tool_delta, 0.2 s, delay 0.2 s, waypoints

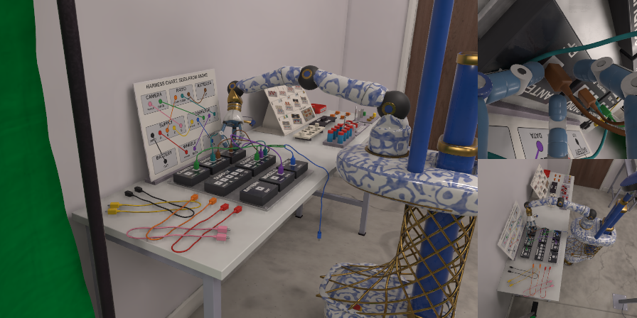R -28 509 1556, -6 83 -56, -12 -56 -82, 31, tips 0 -22 145, 21 12 146, -21 12 146. Base. Camera 1375, 0 34 94, 100 0 0

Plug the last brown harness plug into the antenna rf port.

R500508488500500500503t500495502i500500500m501499500 B500500500
